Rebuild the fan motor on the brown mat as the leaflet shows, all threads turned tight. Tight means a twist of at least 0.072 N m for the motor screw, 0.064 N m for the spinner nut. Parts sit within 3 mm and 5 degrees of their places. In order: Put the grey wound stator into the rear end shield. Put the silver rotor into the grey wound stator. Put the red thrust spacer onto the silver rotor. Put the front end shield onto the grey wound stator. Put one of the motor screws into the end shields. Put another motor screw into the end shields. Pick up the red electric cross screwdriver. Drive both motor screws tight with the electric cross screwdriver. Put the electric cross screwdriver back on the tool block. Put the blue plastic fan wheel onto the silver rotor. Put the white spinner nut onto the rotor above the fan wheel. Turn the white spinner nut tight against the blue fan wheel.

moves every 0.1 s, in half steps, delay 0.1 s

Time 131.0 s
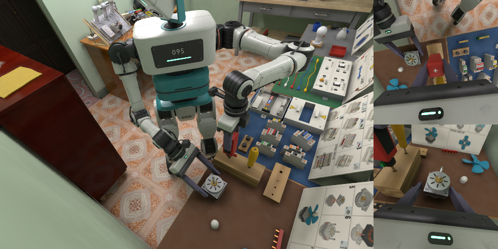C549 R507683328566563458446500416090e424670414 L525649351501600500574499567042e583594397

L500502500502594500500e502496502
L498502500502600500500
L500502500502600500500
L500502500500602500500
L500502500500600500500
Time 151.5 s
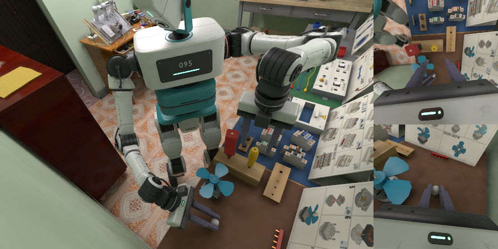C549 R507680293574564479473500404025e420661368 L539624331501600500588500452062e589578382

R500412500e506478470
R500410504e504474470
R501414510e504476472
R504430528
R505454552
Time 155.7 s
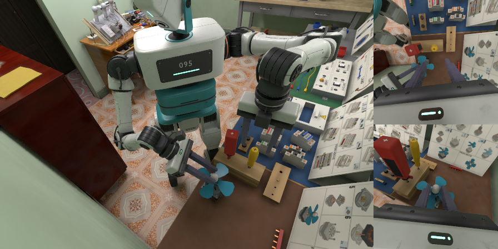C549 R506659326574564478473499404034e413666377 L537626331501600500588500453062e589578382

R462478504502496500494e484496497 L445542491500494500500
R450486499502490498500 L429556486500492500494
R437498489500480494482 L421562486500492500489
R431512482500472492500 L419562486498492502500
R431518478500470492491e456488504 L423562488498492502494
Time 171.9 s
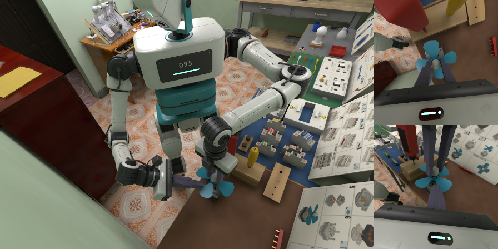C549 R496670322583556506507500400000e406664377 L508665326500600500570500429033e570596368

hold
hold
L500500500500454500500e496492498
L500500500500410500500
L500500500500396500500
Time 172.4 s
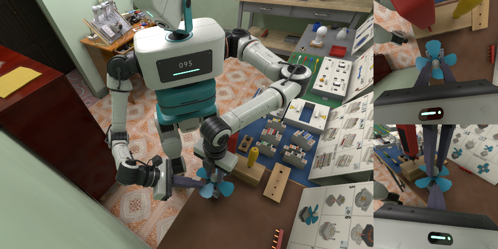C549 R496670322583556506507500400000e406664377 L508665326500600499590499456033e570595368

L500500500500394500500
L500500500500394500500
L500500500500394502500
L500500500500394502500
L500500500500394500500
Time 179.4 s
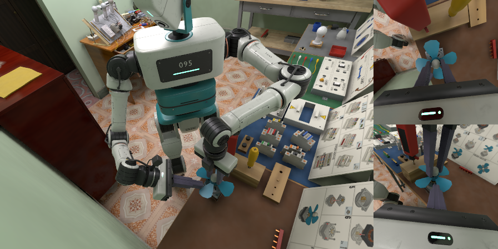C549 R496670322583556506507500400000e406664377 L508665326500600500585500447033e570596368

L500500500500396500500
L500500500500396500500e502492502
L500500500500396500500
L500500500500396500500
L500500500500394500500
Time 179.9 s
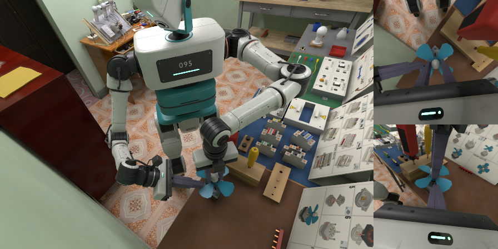C549 R496670322583556506507500400000e406664377 L508665326501600500591499541033e570595368

L500500500500394500500
L500500500498396500500
L500500500498396500500
L502500500500396502500
L502500500500396502500
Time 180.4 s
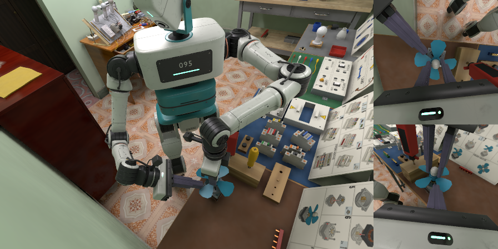C549 R496670322583556506507500400000e406664377 L508665326501600500515500599033e570595368

L500500500500396500500
L498500500500396500500
L500500500500394500500e496490498
L500500500500394500500
L500500500498396500500
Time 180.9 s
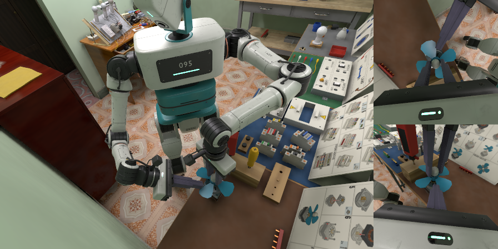C549 R496670322583556506507500400000e406664377 L508665326500600500425500566033e570593368

L500500500500396500500
L500500500500396500500
L500500500500396500500
L500500500500396500500
L500500500500394500500
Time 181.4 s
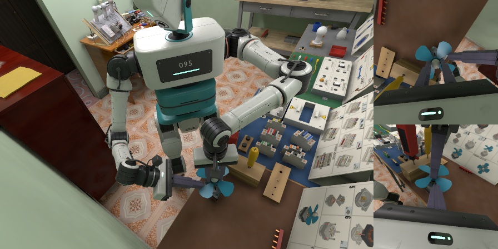C549 R496670322583556506507500400000e406664377 L508665326500600500403500474033e570592368

L500500500500394500500
L500500500500396500500
L500500500500396500489
L500500500500396500500
L500500500500404500500e498490500
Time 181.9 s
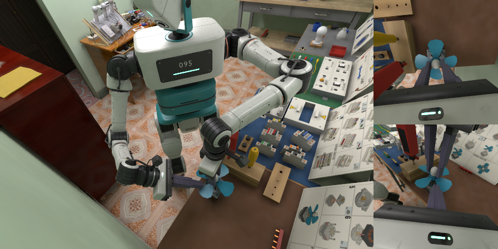C549 R496670322583556506507500400000e406664377 L508665326500600500478500402026e570591368

L500500500500440500500
L500500500500478500500
L500500500500496500494
hold
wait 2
L500500500500544500500
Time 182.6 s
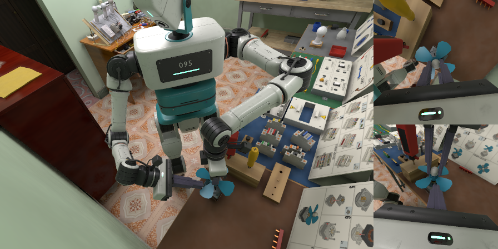C549 R496670322583556506507500400000e406664377 L508665326500600500505500400026e570590368

L500500500500588500500
L500500500500604500500
L500500500500604500500
L500500500500604500500
L500500500500604500500
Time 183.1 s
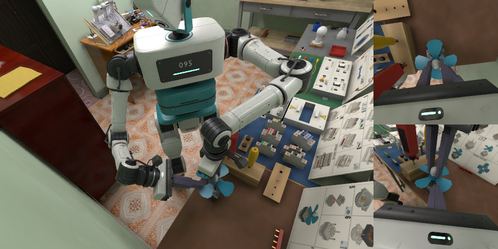C549 R496670322583556506507500400000e406664377 L508665326500600500431500428026e570592368

L500500500500606500500
L500500500500606500500
L500500500500604500500
L502500500500604500500
L502500500500604500500
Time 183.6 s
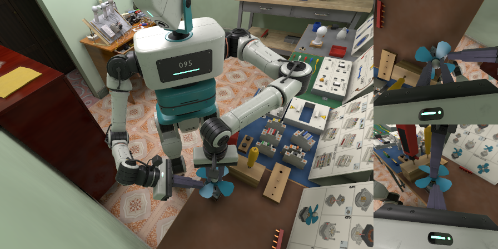C549 R496670322583556506507500400000e406664377 L508665326500600500402500519026e570594368

L500500500500604500500
L500500500500606500500
L500500500500606500500
L500500500500604500500
L500500500500604500500
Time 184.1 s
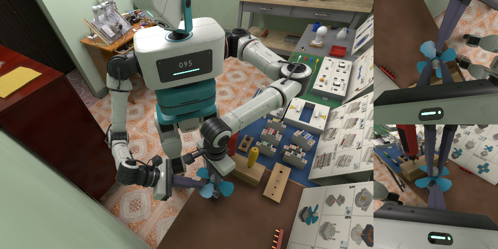C549 R496670322583556506507500400000e406664377 L508665326500600500462500593026e570595368

L500500500500604500500
L500500500500604500500
L500500500500604500500
L500500500500606500500e500498500
L500500500500606500500
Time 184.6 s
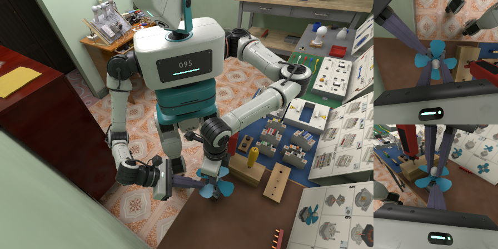C549 R496670322583556506507500400000e406664377 L508665326500600500556500583026e570595368

L500500500500604500500
L500502500500604498500
L500502500500604498500
L500502500500604500500
L502502500500606500510
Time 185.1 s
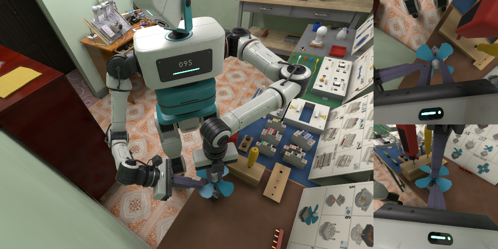C549 R496670322583556506507500400000e406663377 L508665326500600500599500488026e570596368

L502502500500606500507
L500502500500598500500
L500502500500560498500
hold
L500498500500502500500
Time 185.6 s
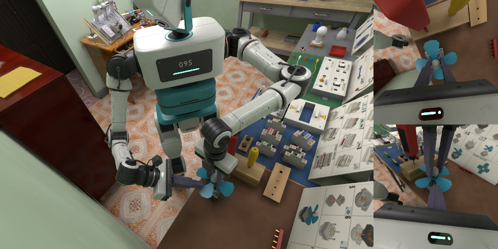C549 R496670322583556506507500400000e406663377 L508666326500600500571500429033e570596368

hold
hold
hold
L500500500500456500500
L500500500500410500500
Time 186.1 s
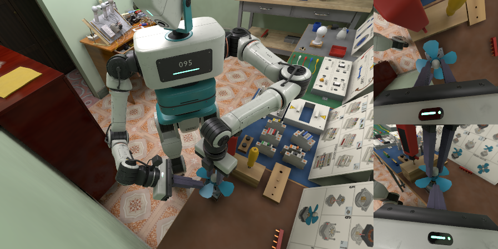C549 R496670322583556506507500400000e406663377 L508665326500600500579500439033e570596368

L500500500500394500500
L500500500500394500500
L500500500500392500500e502492502
L500500500500392500500
L500500500500392500500
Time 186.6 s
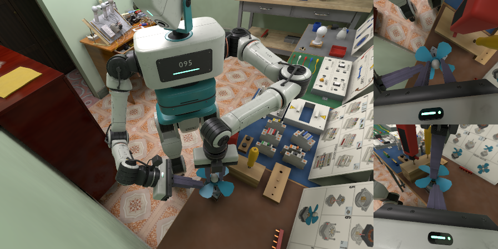C549 R496670322583556506507500400000e406664377 L508665326500600500597500525033e570595368

L500500500500392500500
L500500500500394500500
L500500500500394500500
L500500500498392500500
L500500500498392500500
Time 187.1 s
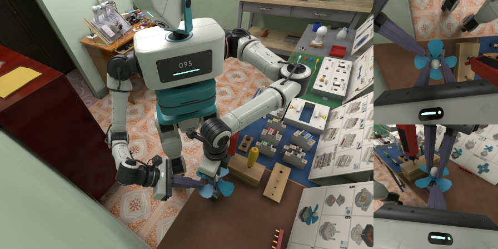C549 R496670322583556506507500400000e406664377 L508665326500600500530500595033e570595368

L500500500500394500500
L500500500500394502500
L500500500500392500500
L500500500500392500500
L500500500500394500500e502490502
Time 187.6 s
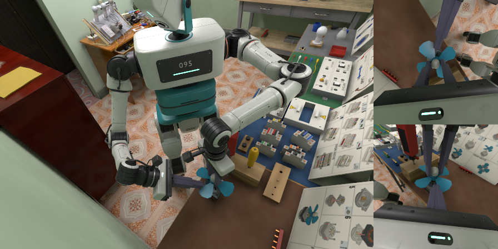C549 R496670322583556506507500400000e406664377 L508665326500600500434500575033e570594368

L500500500500394500500
L500500500500392500500
L500500500500392500500
L500500500498394500500
L500500500498394500500
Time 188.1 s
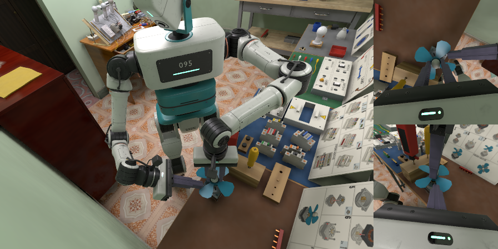C549 R496670322583556506507500400000e406664377 L508665326500600500401500484033e570593368

L500500500500392500500
L500500500500392500489
L500500500500394500500
L500500500500400500500
L500500500500438500500
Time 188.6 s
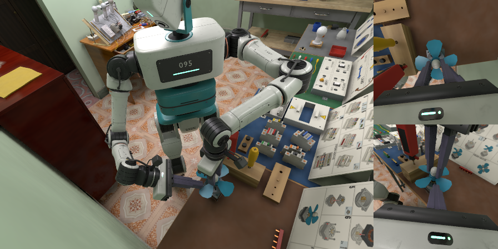C549 R496670322583556506507500400000e406664377 L508665326500600499460500408026e570592368

L500500500500478500500
L500500500500496500494
hold
hold
hold
L500500500500546500500
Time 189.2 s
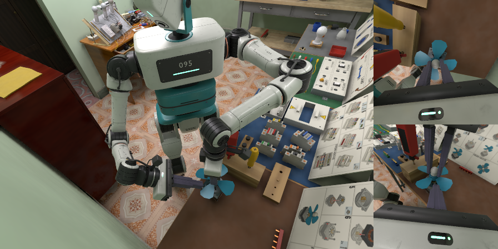C549 R496670322583556506507500400000e406664377 L508665326500600500479500402026e570591368

L500500500502590500500
L500500500500604500500
L500500500500606500500
L500500500500606500500
L500500500500606500500
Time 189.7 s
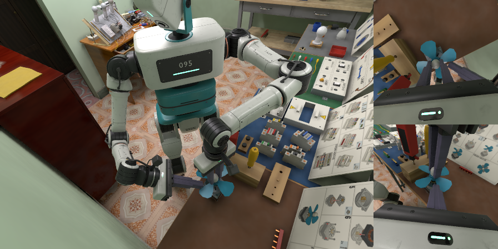C549 R496670322583556506507500400000e406664377 L508665326500600500409500459026e570593368

L500500500500606500500
L500500500500606500500
L500500500500606500500
L500500500500606500500
L500500500500606500500e500498500
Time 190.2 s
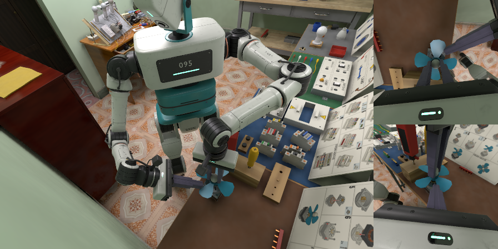C549 R496670322583556506507500400000e406664377 L508665326500600499417500555026e570594368

L500500500502606500500
L500500500500606498500
L500500502500606500500
L502500500500606500500
L502498500502606500500
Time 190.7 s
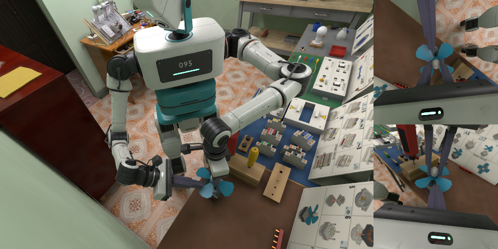C549 R496670322583556506507500400000e406664377 L508666326500600500502500600026e570595368

L500498500500604498500
L500498500500604498500
L500498500500606498500
L500498500500606500500
L502498500500606500500
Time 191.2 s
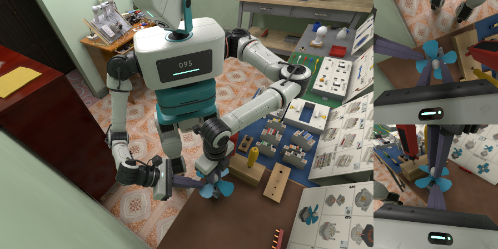C549 R496670322583556506507500400000e406664377 L508666326500600500585500553026e570596368

L502498500500606500500
L500498500500606498500
L500498500500606498500
L500498500500606500500
L500498500500600500500
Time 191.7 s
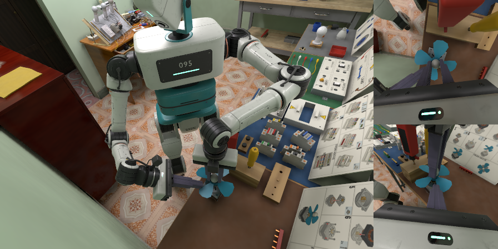C549 R496670322583556506507500400000e406664377 L508666326500600500591500457027e570597368

L500498500500564500500
hold
hold
L498500502500502500500
R502498500 L498500502500496500500
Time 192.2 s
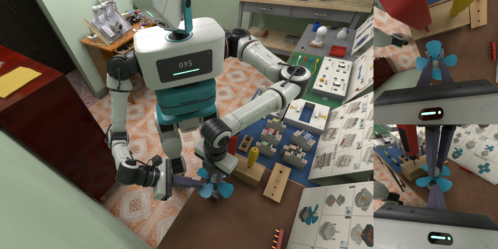C549 R496670322583556506507500400000e406664377 L508665325501600500576500434026e570597368

R501498510 L498500502500462500500
R499500520 L498500500500432500510
R499502516 L498500500500448500507
hold
hold
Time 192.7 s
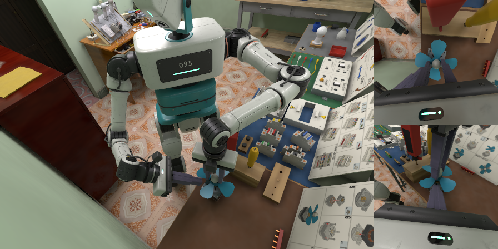C549 R495670325583556506507500400000e404665379 L508665326501600500593499464036e569597368

R500500500 L502500500
hold
hold
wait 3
R486490499e498500500 L500488500e502486502
R472480498 L500474500
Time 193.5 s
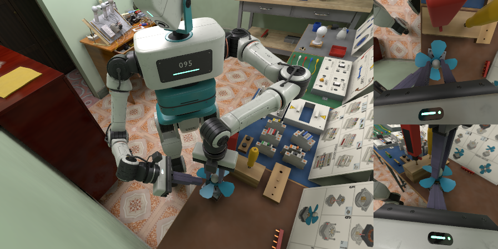C549 R495669325583556506507500400000e404665379 L508665326501600500593499464033e570595368

R462474500 L500464500
R456470498500500500510 L500456500
R452470497500500500509 L500446500
R452468497500500500530 L498436500
R448464497 L500426502
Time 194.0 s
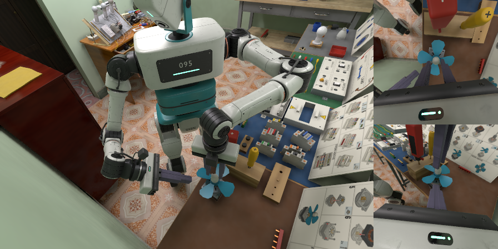C549 R484662324583556505506500400009e397662378 L508653326501600500593499464033e569589368

R446462497e478486493 L500422500
R464476498 L500450500
hold
hold
R502500500 L500502500
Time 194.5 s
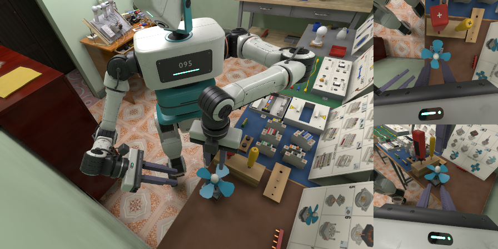C549 R475656324583556505507500400030e394660377 L508640326501600500593499464033e568583369

hold
hold
hold
hold
hold
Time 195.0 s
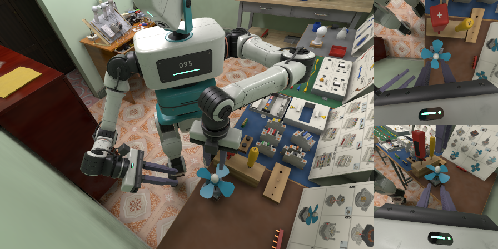C549 R475656324583556505507500400030e394660377 L508640326501600500593499464033e568583369

hold
hold
hold
hold
hold
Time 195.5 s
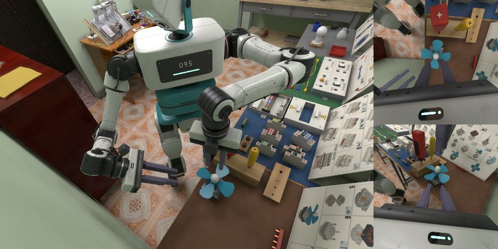C549 R475656324583556505507500400030e394660377 L508640326501600500593499464033e568583369

done
